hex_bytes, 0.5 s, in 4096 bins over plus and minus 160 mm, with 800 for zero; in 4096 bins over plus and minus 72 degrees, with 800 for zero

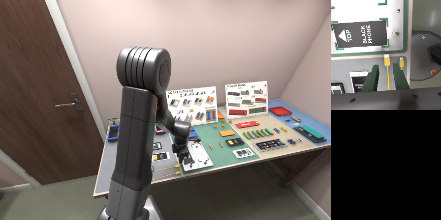R 79 640 435, 0 100 0, 23 0 -97, 27. Base. Camera 1516, 0 58 82, 100 0 0

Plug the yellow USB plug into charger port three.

7888169927FE7FD815C08800800800
